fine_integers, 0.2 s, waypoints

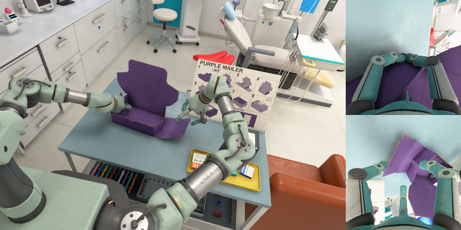R 601 -274 122, 7 42 -91, 15 89 42, 77, tips 0 -46 146, 40 23 147, -40 23 146. L 710 65 32, 76 -7 -65, 63 32 71, 8, tips 0 14 144, 8 0 140, -13 -7 143. Base. Camera -115 -286 809, 72 7 -69, 18 -98 9
60070,-27398,12154,2478,30249,6730,7668,0,-4617,14647,4043,2331,14671,-4011,2289,14640,70961,6521,3188,13896,18796,5595,807,0,1364,14405,781,2,14024,-1277,-719,14288,0,0,0

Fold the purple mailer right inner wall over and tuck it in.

60055,-28202,8346,2446,29790,8315,7710,0,-4662,14663,4015,2305,14668,-4036,2312,14643,70863,6762,793,13486,18516,5706,0,0,767,14122,579,-308,14022,-636,-355,13987,-1,1,1
